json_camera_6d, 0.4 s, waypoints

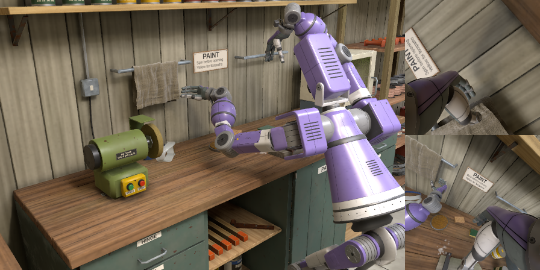R 326 -340 1741, 4 96 27, -43 -23 87, 96, tips 15 -12 123, 21 106 124, 4 106 125, -13 107 122. L -95 -200 1931, -100 2 1, -1 32 -95, 38, tips 15 -20 125, 21 -73 125, 4 -74 125, -12 -74 122. Camera 1582, -3 -95 -31
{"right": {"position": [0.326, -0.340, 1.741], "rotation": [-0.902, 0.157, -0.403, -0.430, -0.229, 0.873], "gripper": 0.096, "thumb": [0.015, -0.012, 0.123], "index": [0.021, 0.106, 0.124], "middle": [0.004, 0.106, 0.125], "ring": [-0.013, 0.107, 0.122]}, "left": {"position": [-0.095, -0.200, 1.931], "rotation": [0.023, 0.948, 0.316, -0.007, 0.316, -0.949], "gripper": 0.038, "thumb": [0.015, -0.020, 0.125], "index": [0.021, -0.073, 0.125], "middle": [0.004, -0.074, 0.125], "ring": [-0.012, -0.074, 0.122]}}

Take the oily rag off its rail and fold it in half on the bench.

{"right": {"position": [0.325, -0.340, 1.741], "rotation": [-0.902, 0.157, -0.403, -0.430, -0.229, 0.873], "gripper": 0.096, "thumb": [0.015, -0.012, 0.123], "index": [0.021, 0.106, 0.124], "middle": [0.004, 0.106, 0.125], "ring": [-0.013, 0.107, 0.122]}, "left": {"position": [-0.119, -0.197, 1.918], "rotation": [0.024, 0.948, 0.316, -0.008, 0.317, -0.949], "gripper": 0.023, "thumb": [0.015, -0.027, 0.125], "index": [0.021, -0.065, 0.125], "middle": [0.004, -0.066, 0.125], "ring": [-0.012, -0.066, 0.122]}}
